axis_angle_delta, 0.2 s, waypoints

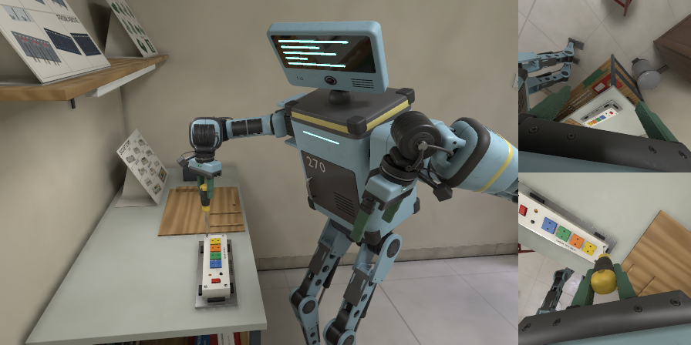R 451 -218 219, 1 1 -100, 34 -94 0, 31. L 341 401 363, 5 -25 -97, 98 18 0, 110. Base. Camera 881 819 715, -49 -79 -35, -85 52 2

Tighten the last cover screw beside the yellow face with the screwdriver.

right position: -0.1 0.0 0.0; rotation: 0.00 0.00 -1.00 6.8; gripper: 2.2
left position: 0.0 0.0 0.0; rotation: 0.25 0.32 0.91 0.9
base: 0.0 0.0 0.0
